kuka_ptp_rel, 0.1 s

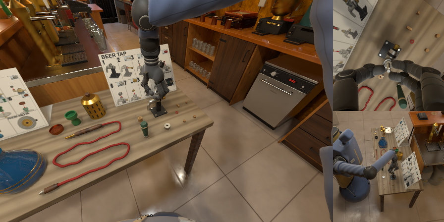R joints 121 13 -109 108 -69 25 -51, 658 83 124, 0 0 -100, -55 -83 0, 10, tips 0 -19 159, 15 16 161, -15 11 159. Torso joints 479. Head 2 45. Camera 137 1 538, 71 3 -71, 4 -100 0

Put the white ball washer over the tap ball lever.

GRIP(19.0)
SET_middle({middle_x 0.0, middle_y 2.9, middle_z 0.5})
